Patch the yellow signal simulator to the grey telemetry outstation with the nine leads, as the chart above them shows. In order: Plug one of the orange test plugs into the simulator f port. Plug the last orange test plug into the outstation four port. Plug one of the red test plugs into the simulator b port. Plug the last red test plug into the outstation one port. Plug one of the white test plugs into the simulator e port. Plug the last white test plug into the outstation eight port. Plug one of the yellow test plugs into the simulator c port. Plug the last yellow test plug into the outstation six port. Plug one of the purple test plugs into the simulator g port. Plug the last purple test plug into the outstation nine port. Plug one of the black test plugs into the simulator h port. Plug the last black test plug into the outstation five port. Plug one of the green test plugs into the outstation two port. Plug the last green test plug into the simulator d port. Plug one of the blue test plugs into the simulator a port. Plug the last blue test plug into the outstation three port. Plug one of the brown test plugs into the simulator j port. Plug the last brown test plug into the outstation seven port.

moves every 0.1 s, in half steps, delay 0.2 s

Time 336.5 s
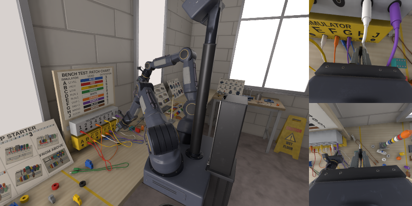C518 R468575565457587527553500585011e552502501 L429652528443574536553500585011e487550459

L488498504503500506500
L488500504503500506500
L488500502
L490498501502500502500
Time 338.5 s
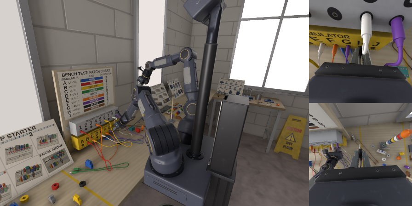C518 R469574565457586527553500585011e552502502 L423652531440571537553500585011e483555460

L499496494
hold
hold
L499496496
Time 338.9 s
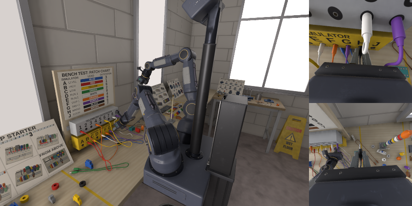C518 R468575565457587527553500585011e552502502 L423652531440570538553499585011e485554460

L502498498500500500500
hold
hold
L501498496
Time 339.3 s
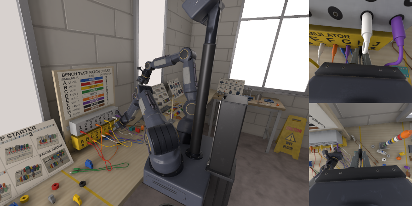C518 R468575565457587527553500585011e552502501 L423652531440570538553499585011e485555461

L501498496500500500510
L501498496500500500509
hold
hold
hold
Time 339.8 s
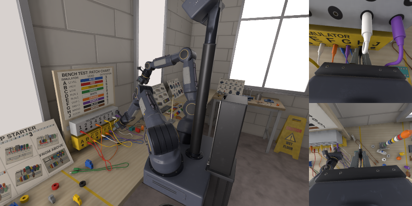C518 R468575565457587527553500585011e552502501 L423652531440570538553499585013e486555461

hold
L499496496
L511482491
L524462483
L530436480
